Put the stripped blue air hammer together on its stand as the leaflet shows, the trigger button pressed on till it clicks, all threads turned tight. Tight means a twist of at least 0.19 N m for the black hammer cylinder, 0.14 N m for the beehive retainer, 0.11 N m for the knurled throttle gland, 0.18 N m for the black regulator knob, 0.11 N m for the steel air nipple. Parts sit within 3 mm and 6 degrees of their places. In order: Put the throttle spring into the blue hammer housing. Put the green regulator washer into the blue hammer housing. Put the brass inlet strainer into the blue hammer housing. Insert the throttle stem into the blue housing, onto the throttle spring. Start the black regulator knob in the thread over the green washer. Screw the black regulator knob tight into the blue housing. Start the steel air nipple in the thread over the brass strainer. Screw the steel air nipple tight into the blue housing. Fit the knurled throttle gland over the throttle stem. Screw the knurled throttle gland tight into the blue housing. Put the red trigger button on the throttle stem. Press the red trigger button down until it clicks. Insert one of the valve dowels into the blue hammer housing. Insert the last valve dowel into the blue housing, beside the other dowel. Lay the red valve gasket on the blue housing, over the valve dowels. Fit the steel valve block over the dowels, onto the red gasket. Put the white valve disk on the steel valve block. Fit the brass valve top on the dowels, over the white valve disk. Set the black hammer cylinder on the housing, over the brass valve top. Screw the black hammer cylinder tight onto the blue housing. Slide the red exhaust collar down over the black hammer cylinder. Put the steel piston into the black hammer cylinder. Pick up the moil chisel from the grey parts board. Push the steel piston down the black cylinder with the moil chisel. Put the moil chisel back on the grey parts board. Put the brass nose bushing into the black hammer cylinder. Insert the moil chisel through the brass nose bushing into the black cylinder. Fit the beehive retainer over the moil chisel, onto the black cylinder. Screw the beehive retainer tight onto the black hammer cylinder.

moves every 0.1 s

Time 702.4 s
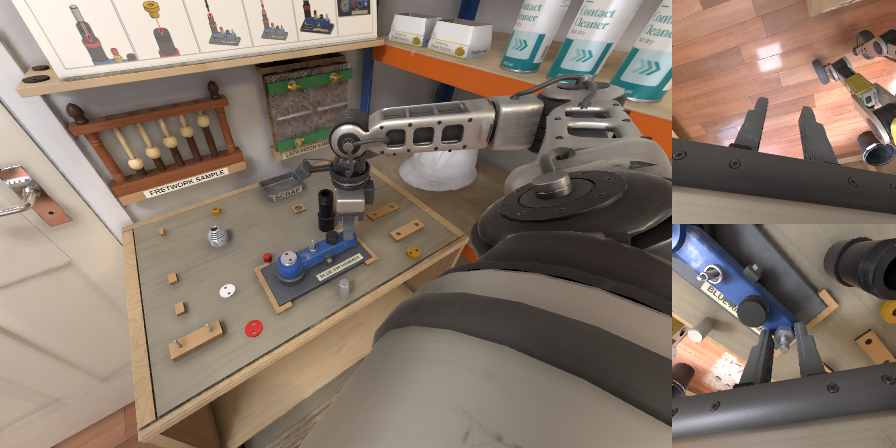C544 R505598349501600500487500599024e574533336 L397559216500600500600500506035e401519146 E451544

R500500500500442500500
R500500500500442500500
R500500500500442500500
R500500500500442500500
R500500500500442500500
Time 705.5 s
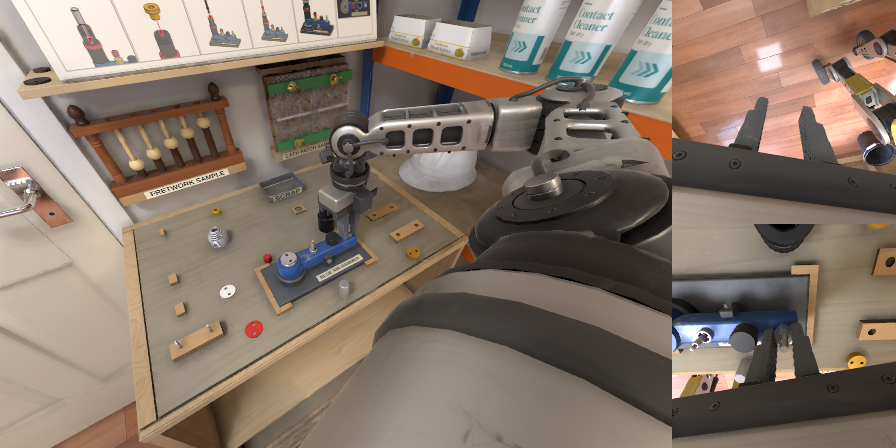C544 R505599349501600499579500562017e574533336 L397560216500600500600500506035e401519145 E451544

R499500500501558500500
R499500500501558500500
R499500500500558500500
R499500500500558500500
R499500500500558500500
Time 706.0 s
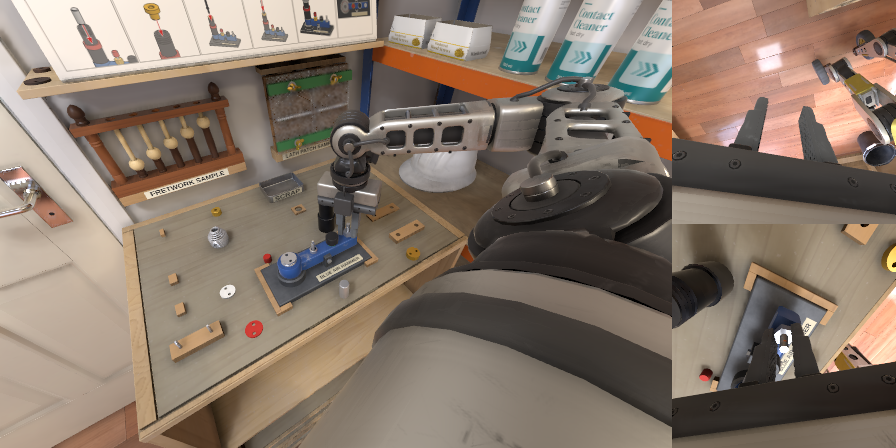C544 R505599349500600499591499459017e574533336 L397560216500600500600500506035e401519145 E451544

R500500500500558500500
R500500500500558500500
R500500500500554500500
R500500500500534500500
R500500500500512500500
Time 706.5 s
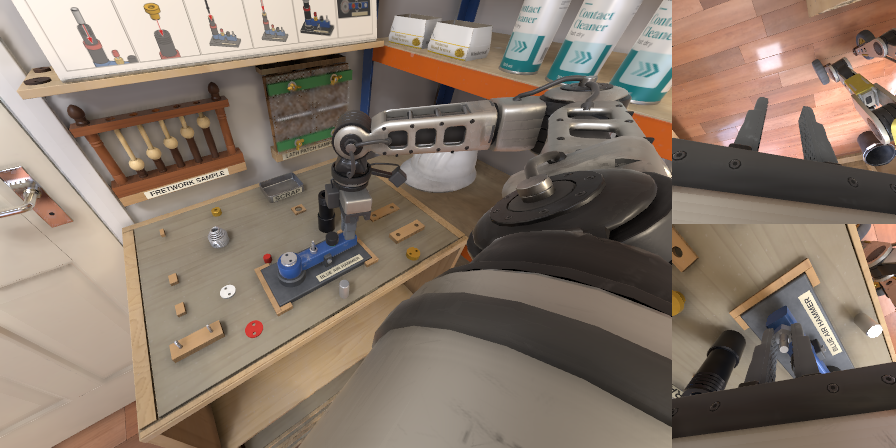C544 R505599349499600499523499403017e575533335 L397560216500600500600500506035e401519145 E451544

R500500500500502500500
hold
R500500500500500500510
R500500500500500500507
hold
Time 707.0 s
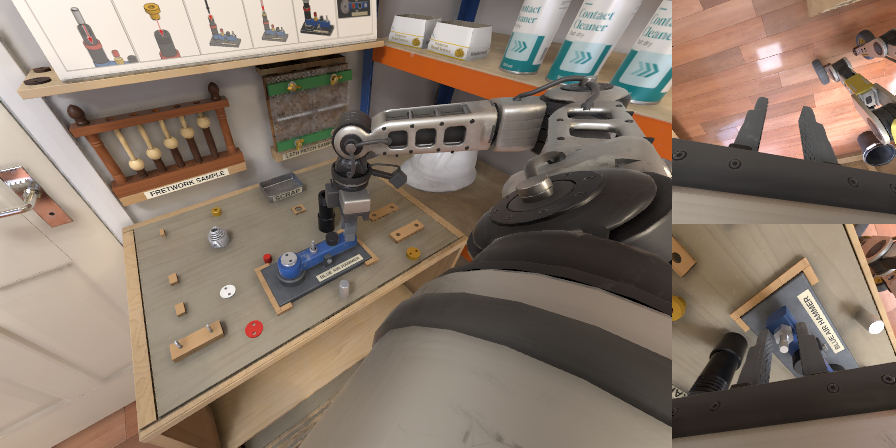C544 R505599349499600499519499402026e575533335 L397560216500600500600500506035e401519145 E451544

hold
R500500500500496500500
R500500500500476500500
R500500500500454500500
R500500500500444500500
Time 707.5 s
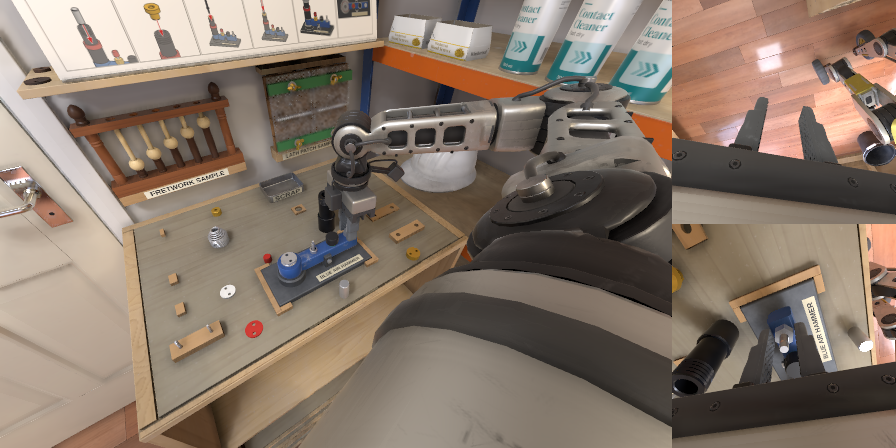C544 R505599349499600499552499414024e575533335 L397560216500600500600500506035e401519145 E451544

R500500500500442500500
R500500500500442500500
R500500500500442500500
R500500500500442500500
R500500500500442500500
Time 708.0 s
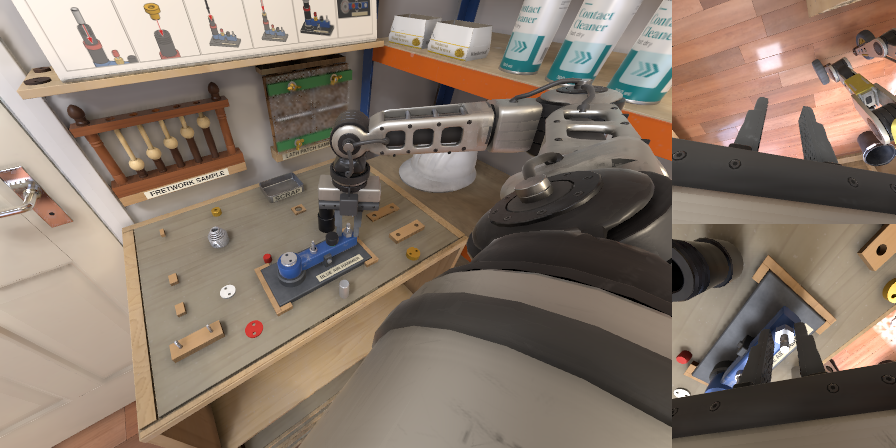C544 R505599349500600499600499495024e574534336 L397560216500600500600500506035e401519145 E451544

R500500500500442500500
R500500500500442500500
R500500500500442501500
R499500500500442501500
R500500500500442500500
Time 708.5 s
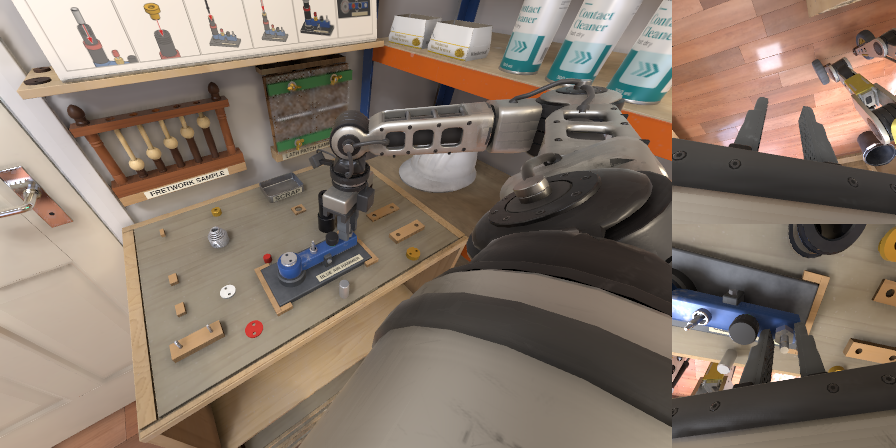C544 R505599349501600500541500591024e574534336 L397560216500600500600500506035e401519145 E451544

R500500500500442500500
R500500500500442500500
R500500500500442500500
R500500500500442500500
R500500500500442500500
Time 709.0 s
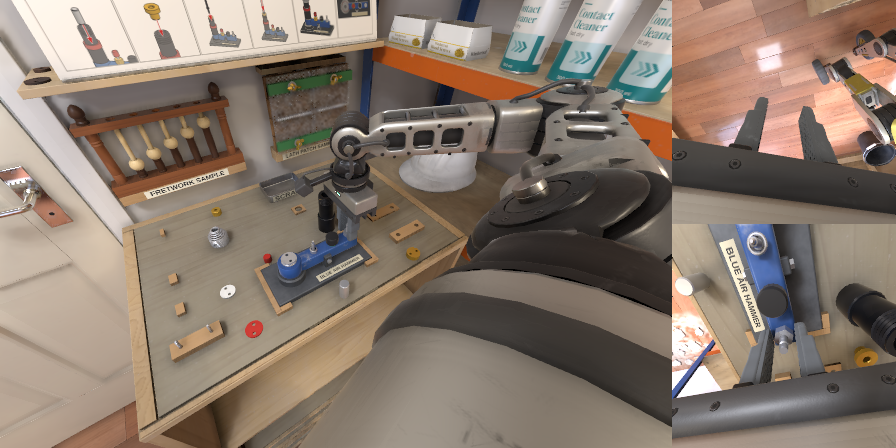C544 R504599349500600501438500578024e575534335 L397560216500600500600500506035e401519145 E451544

R500500500500442500500
R500500500500442500500
R500500500500442500500
R500500500500442500500
R500500500500442500500
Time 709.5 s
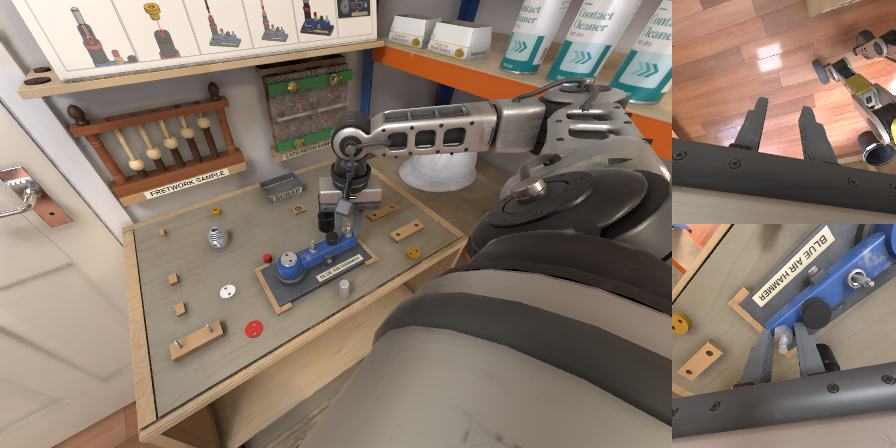C544 R504599349499600501400500492024e575533335 L397560216500600500600500506035e401519145 E451544

R500500500500446500500
R500500500500466500500
R500500500500488500484
hold
hold
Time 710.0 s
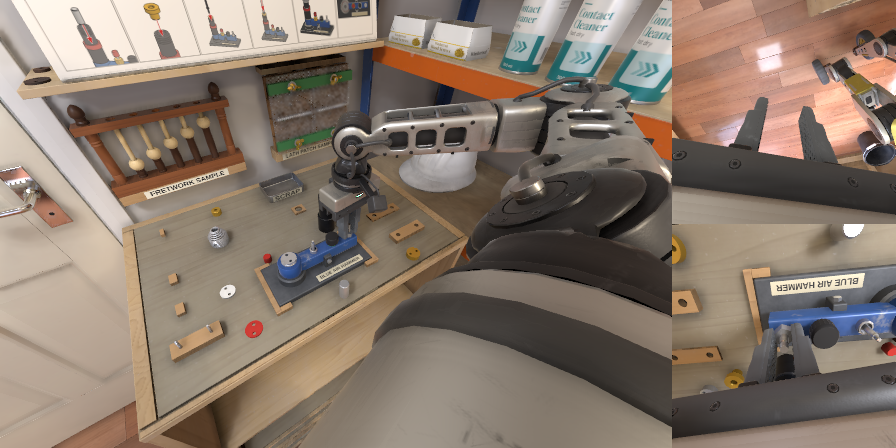C544 R505599349499600500425499434017e575533335 L397560216500600500600500506035e401519145 E451544

hold
R499500500500504500500
R499500500500523500500
R499500500500542500500
R499500500500552500500
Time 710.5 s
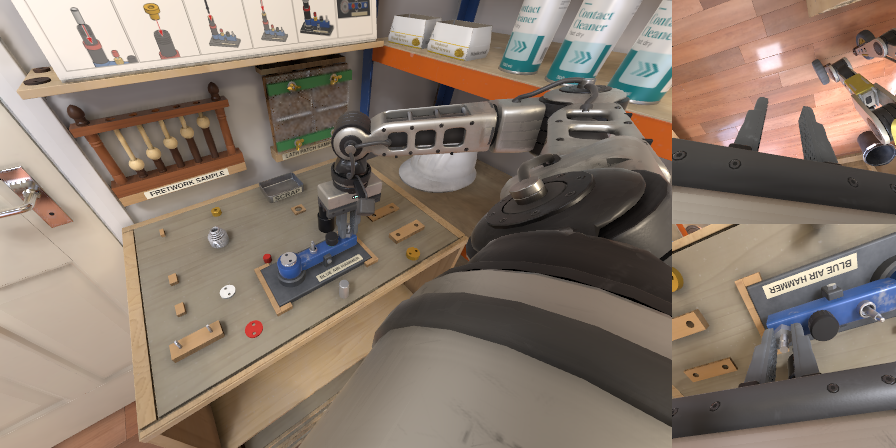C544 R505599349499600501411500454017e575533335 L397560216500600500600500506035e401519145 E451544

R499500500500554500500
R499500500500554500500
R499500500500554500500
R499500500500554500500
R499500500500554500500
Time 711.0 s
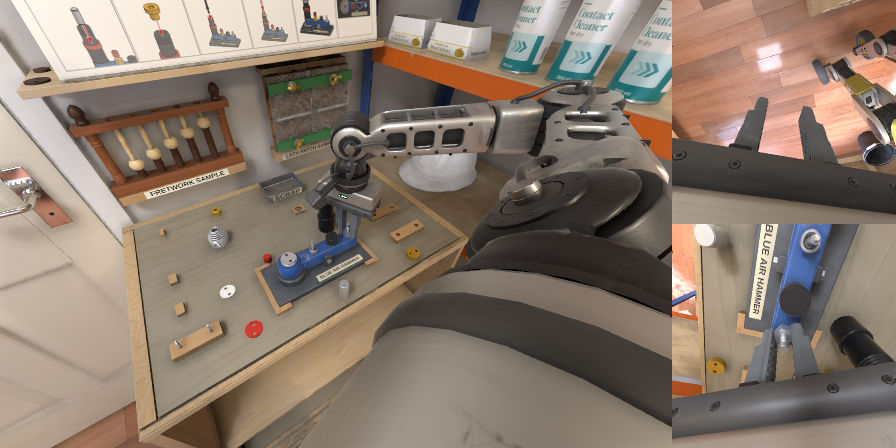C544 R505599349500600501419500558017e575534335 L397560216500600500600500506035e401519145 E451544

R499500500500554500500e500497502
R499500500500554500500
R499500500500554500500
R499500500500554500500
R499500500500554500500
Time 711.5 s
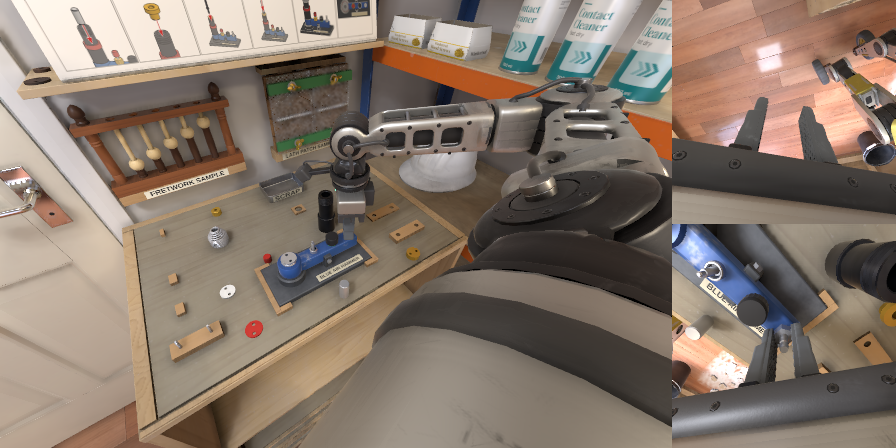C544 R505599349501600500495500600017e574533336 L397560216500600500600500506035e401519145 E451544

R499500500500554500500
R499500500500554500500
R499500500500554500500
R499500500500554500500
R499500500500554500500
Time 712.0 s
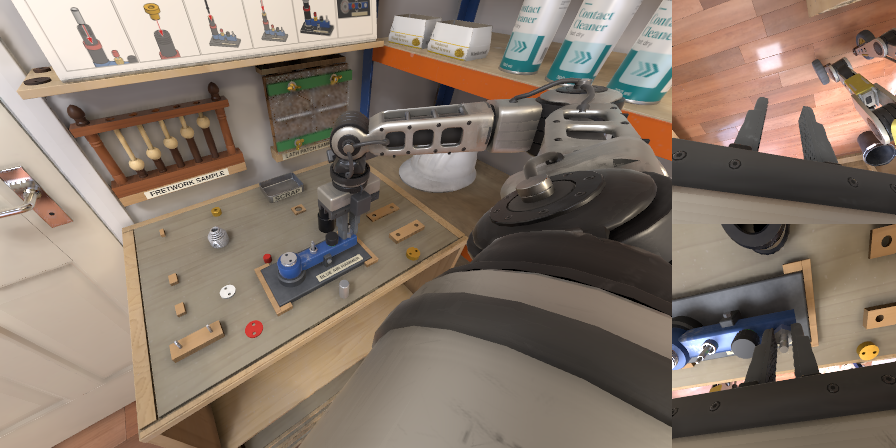C544 R505599349501600499588500548017e574534336 L397560216500600500600500506035e401519145 E451544

R499500500500554500500
R499500500500554500500
R499500500500553500500
R499500500500553500500
R499500500500554500500
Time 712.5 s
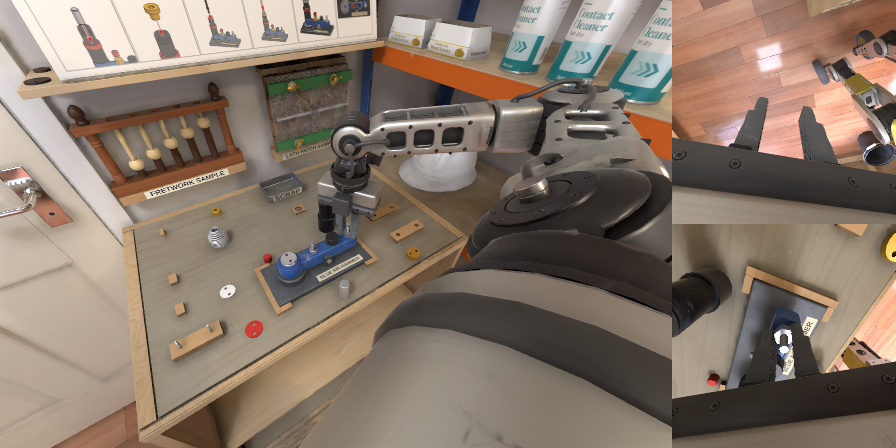C544 R505599349500600499588500452017e575534335 L397560216500600500600500506035e401519145 E451544

R499500500500554500500
R499500500500554500500
R499500500500550500500
R499500500500531500500
R499500500500511500500
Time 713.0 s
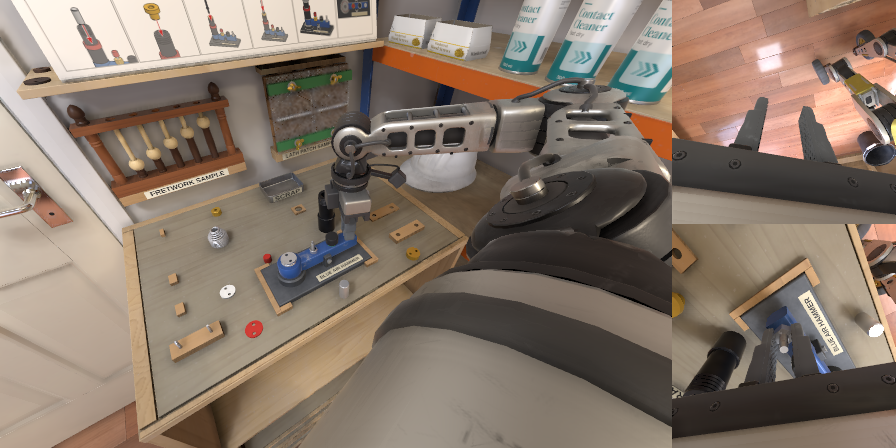C544 R504600349499600499520500402017e575533335 L397560216500600500600500506035e401519145 E451544

hold
hold
R499500500500500500510
R499500500500500500507
R500500500500495500500
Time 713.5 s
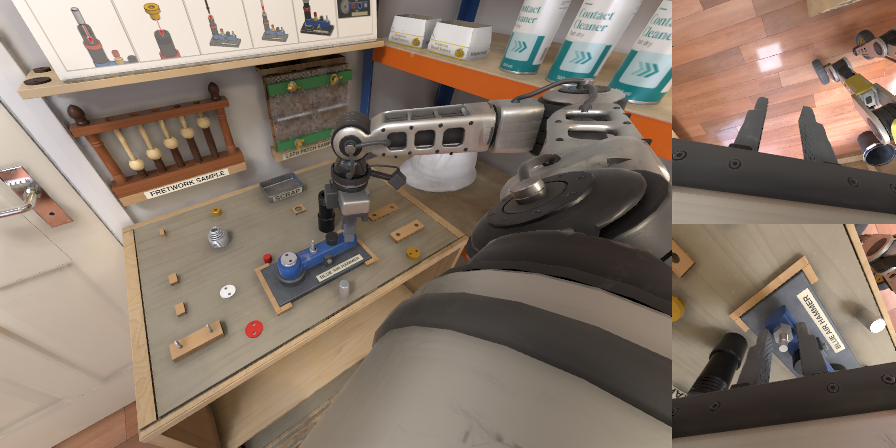C544 R504600349499600499518500402026e575534335 L397560216500600500600500506035e401519145 E451544

R501500500500475500500
R501500500500454500500
R500500500500444500500
R500500500500442500500
R500500500500442500500
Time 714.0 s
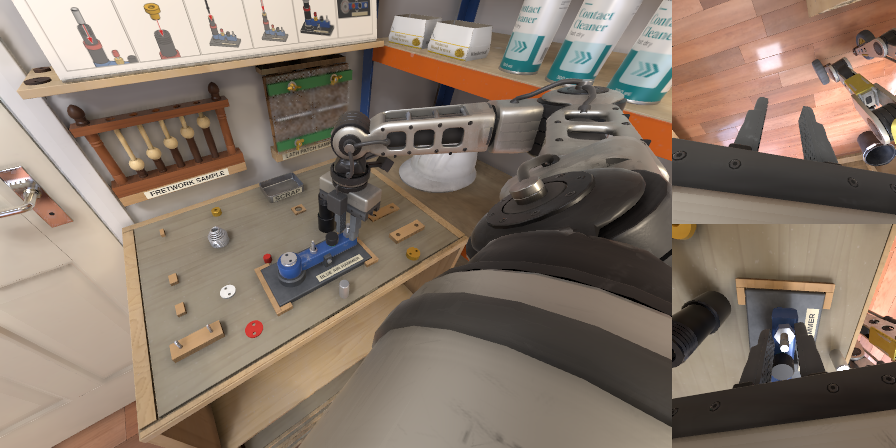C544 R504599349499600499576500435024e575534335 L397560216500600500600500506035e401519145 E451544

R500500500500442500500
R500501500500442500500
R500501500501442500500
R500500500501442500500
R500499500500442500500
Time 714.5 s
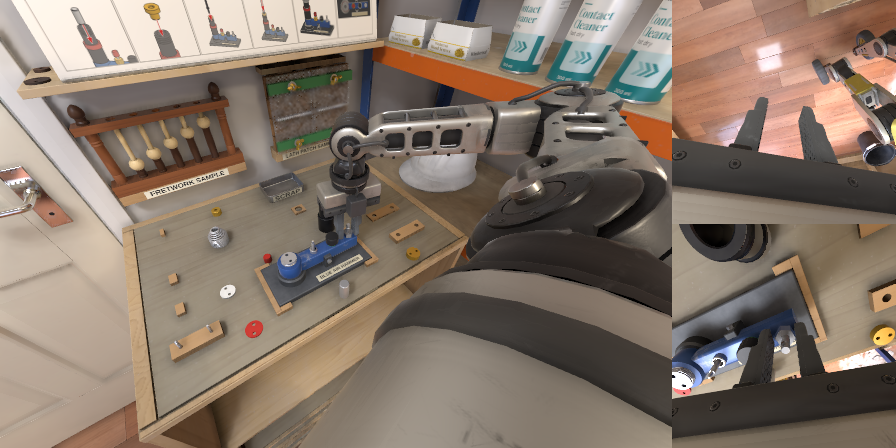C544 R504600349501600500588499547024e574534336 L397560216500600500600500506035e401519145 E451544

R500500500500442500500
R500500500500442500500
R500500500500442500500
R500500500500442500500
R500500500500442500500
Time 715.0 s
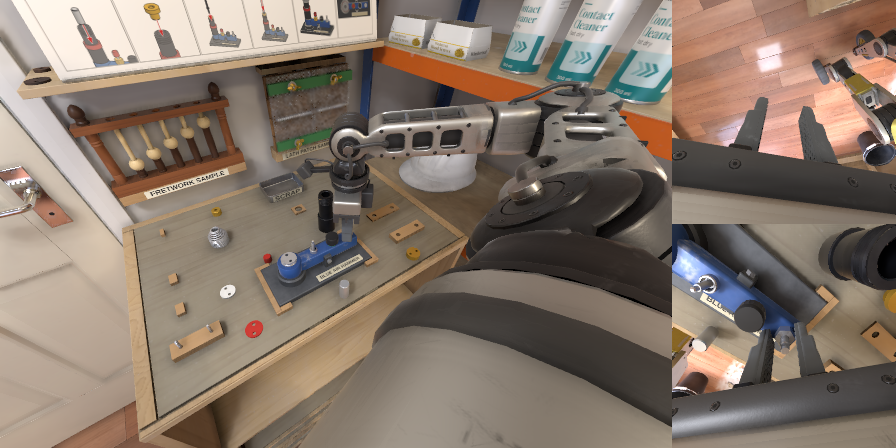C544 R504600349501600500499500600024e574534336 L397560216500600500600500506035e401519145 E451544

R500500501500442500500
R500500501500442500500
R500500500500442500500
R500500500500442500500
R500500500500442500500
